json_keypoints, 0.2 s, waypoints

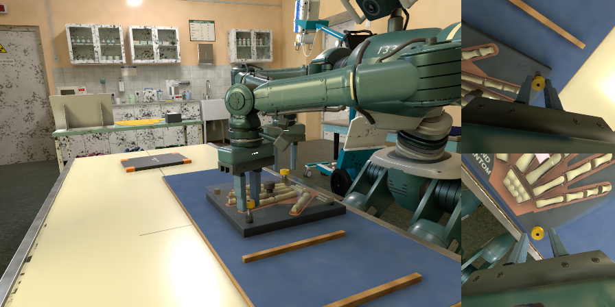R 331 -87 810, 0 0 -100, 94 -34 0, 40. L 539 114 805, 0 0 -100, 96 27 0, 24. Base. Camera 783 657 1034, -35 -91 -21, -93 37 -4
{"right": {"points": [330.6, -86.4, 929.6, 302.4, -76.6, 809.6, 358.9, -97.1, 809.7]}, "left": {"points": [539.4, 114.7, 924.5, 560.6, 120.5, 804.5, 517.8, 108.4, 804.6]}, "base": [0.0, 0.0, 0.000]}

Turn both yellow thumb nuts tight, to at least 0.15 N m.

{"right": {"points": [330.6, -86.4, 924.8, 303.8, -77.1, 804.7, 357.5, -96.6, 804.8]}, "left": {"points": [539.4, 114.7, 920.6, 558.2, 119.8, 800.5, 520.2, 109.1, 800.6]}}
